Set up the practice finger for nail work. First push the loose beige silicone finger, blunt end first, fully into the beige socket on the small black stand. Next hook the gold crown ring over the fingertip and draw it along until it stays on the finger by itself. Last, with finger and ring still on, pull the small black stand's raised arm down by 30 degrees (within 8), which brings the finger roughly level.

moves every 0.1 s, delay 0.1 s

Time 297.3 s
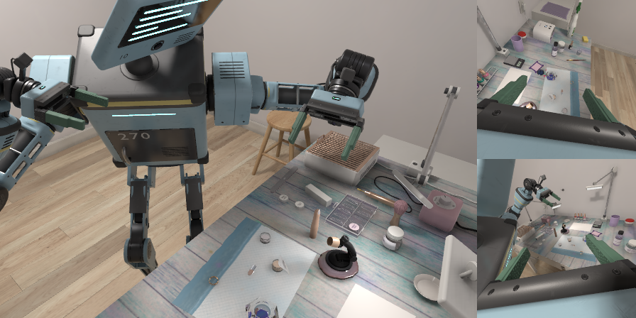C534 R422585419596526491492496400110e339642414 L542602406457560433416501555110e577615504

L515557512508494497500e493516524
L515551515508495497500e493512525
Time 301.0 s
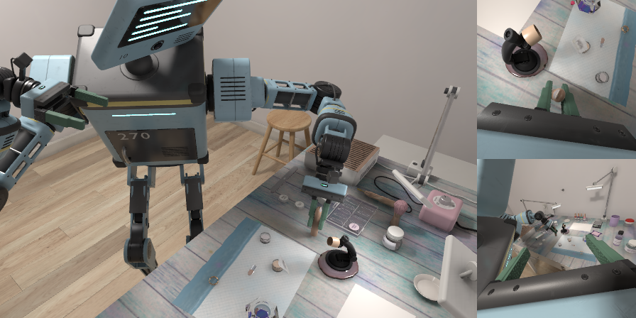C534 R422585419596526491492496400110e339642414 L551667417477582447408500539017e572621522

L496456496500497494500
L493462492500494489500
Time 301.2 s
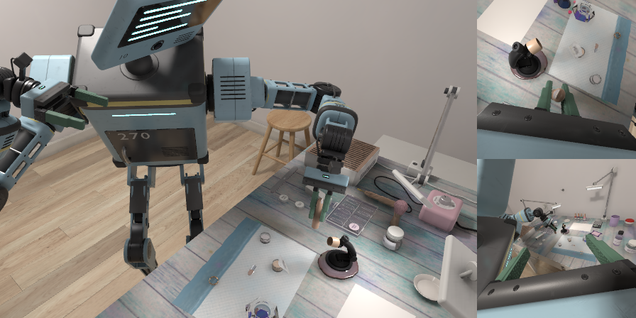C534 R422585419596526491492496400110e339642414 L551658417478582447408500539017e572621522

L490474489500492485500
L490486488501491484500
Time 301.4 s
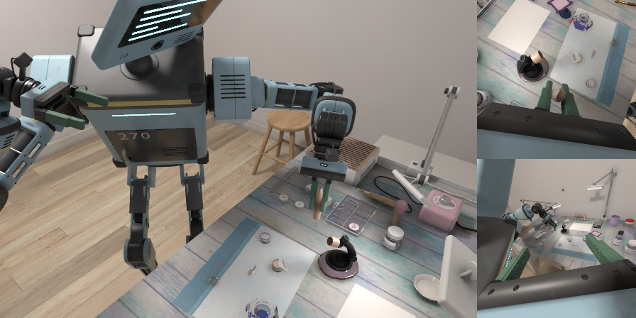C534 R422585420596526491492496400110e339642414 L550649415487584447407508535017e574618518

L490493488500491484500
L490497488500491484500
